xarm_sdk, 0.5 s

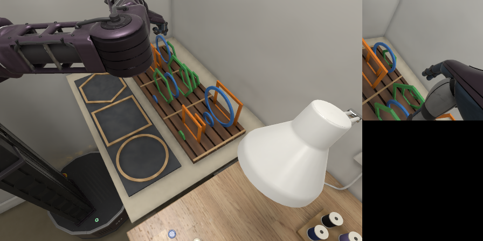R 488 -191 1134, 0 0 -100, 100 0 0, 81, tips 13 -11 103, 20 89 104, 5 90 105, -8 34 56, -18 32 50. Base. Camera 78 -711 1567, 42 40 -82, 68 -73 -1
arm.set_servo_cartesian([488.1, -191.0, 1134.3, -179.9, -0.1, 90.0])
arm.set_gripper_position(850)
arm.move_thumb(12.6, -10.6, 103.2)
arm.move_index(19.8, 88.9, 104.3)
arm.move_middle(5.2, 89.6, 105.3)
arm.move_ring(-8.5, 33.8, 55.7)
arm.move_little(-17.7, 32.3, 50.2)
base.move(0.0, 0.0, 0.0)

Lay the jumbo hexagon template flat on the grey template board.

arm.set_servo_cartesian([528.7, -231.2, 1125.9, -180.0, -0.2, 81.5])
arm.set_gripper_position(572)
arm.move_thumb(12.8, 7.2, 104.5)
arm.move_index(19.7, 69.5, 105.6)
arm.move_middle(5.2, 70.7, 105.3)
arm.move_ring(-8.6, 34.0, 55.6)
arm.move_little(-17.1, 32.3, 50.4)
